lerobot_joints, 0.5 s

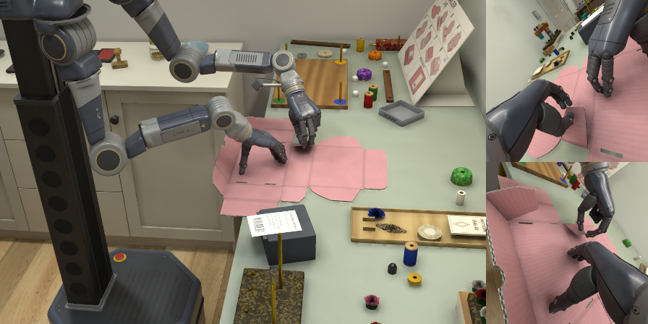R joints 14 15 -36 86 20 -61 -18, 493 -38 15, 2 1 -100, 78 62 3, 96, tips 15 -12 123, 21 106 124, 4 106 125, -13 107 121, -27 103 103. L joints 4 36 -11 53 52 -63 -67, 607 53 39, 12 -20 -97, -48 84 -23, 13, tips 16 -39 120, 23 -67 124, 6 -68 123, -10 -41 58, -21 -41 52. Torso joints 650. Base. Camera 702 -1519 978, -14 83 -54, 99 14 -4
{"right_j1.pos": 14.3, "right_j2.pos": 15.0, "right_j3.pos": -36.1, "right_j4.pos": 86.2, "right_j5.pos": 19.9, "right_j6.pos": -61.3, "right_j7.pos": -18.4, "right_grip.pos": 100, "right_thumb_x.pos": 14.9, "right_thumb_y.pos": -11.9, "right_thumb_z.pos": 123.1, "right_index_x.pos": 20.7, "right_index_y.pos": 105.9, "right_index_z.pos": 124.1, "right_middle_x.pos": 4.3, "right_middle_y.pos": 105.9, "right_middle_z.pos": 124.7, "right_ring_x.pos": -12.5, "right_ring_y.pos": 106.9, "right_ring_z.pos": 121.4, "right_little_x.pos": -27.5, "right_little_y.pos": 103.2, "right_little_z.pos": 102.8, "left_j1.pos": 4.1, "left_j2.pos": 36.4, "left_j3.pos": -11.3, "left_j4.pos": 53.4, "left_j5.pos": 51.9, "left_j6.pos": -63.4, "left_j7.pos": -66.8, "left_grip.pos": 14, "left_thumb_x.pos": 16.2, "left_thumb_y.pos": -39.0, "left_thumb_z.pos": 119.9, "left_index_x.pos": 22.6, "left_index_y.pos": -66.9, "left_index_z.pos": 123.8, "left_middle_x.pos": 6.0, "left_middle_y.pos": -67.9, "left_middle_z.pos": 123.0, "left_ring_x.pos": -10.0, "left_ring_y.pos": -41.1, "left_ring_z.pos": 57.7, "left_little_x.pos": -21.4, "left_little_y.pos": -40.6, "left_little_z.pos": 52.4, "t1.pos": 650.2, "forward.pos": 0.0, "left.pos": 0.0, "turn_left.pos": 0.0}

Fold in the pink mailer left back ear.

{"right_j1.pos": 14.0, "right_j2.pos": 15.4, "right_j3.pos": -36.2, "right_j4.pos": 84.7, "right_j5.pos": 19.9, "right_j6.pos": -61.3, "right_j7.pos": -18.1, "right_grip.pos": 100, "right_thumb_x.pos": 15.8, "right_thumb_y.pos": -12.7, "right_thumb_z.pos": 122.1, "right_index_x.pos": 20.7, "right_index_y.pos": 106.1, "right_index_z.pos": 124.1, "right_middle_x.pos": 3.3, "right_middle_y.pos": 107.2, "right_middle_z.pos": 125.4, "right_ring_x.pos": -12.6, "right_ring_y.pos": 106.5, "right_ring_z.pos": 122.1, "right_little_x.pos": -27.8, "right_little_y.pos": 104.8, "right_little_z.pos": 102.4, "left_j1.pos": 2.4, "left_j2.pos": 36.9, "left_j3.pos": -11.8, "left_j4.pos": 49.7, "left_j5.pos": 51.2, "left_j6.pos": -60.4, "left_j7.pos": -67.3, "left_grip.pos": 0, "left_thumb_x.pos": 16.7, "left_thumb_y.pos": -47.5, "left_thumb_z.pos": 119.0, "left_index_x.pos": 22.7, "left_index_y.pos": -55.6, "left_index_z.pos": 123.0, "left_middle_x.pos": 5.9, "left_middle_y.pos": -56.4, "left_middle_z.pos": 122.2, "left_ring_x.pos": -10.0, "left_ring_y.pos": -42.1, "left_ring_z.pos": 55.7, "left_little_x.pos": -21.4, "left_little_y.pos": -41.6, "left_little_z.pos": 51.4, "t1.pos": 649.6, "forward.pos": 0.0, "left.pos": 0.0, "turn_left.pos": 0.0}
